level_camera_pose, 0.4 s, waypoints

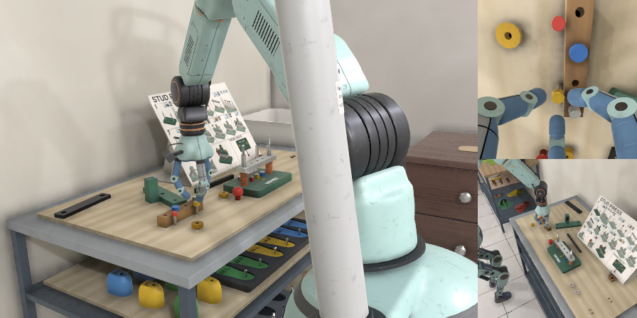R -115 374 1121, 0 100 0, -45 0 90, 27, tips 0 -22 147, 18 10 146, -19 11 146. Base. Camera 441, -1 25 97, 100 3 0
R471594530500600500455500590027t500500500i500500500m500500500 B500500500

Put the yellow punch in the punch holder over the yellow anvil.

R471598530500600501455499589027
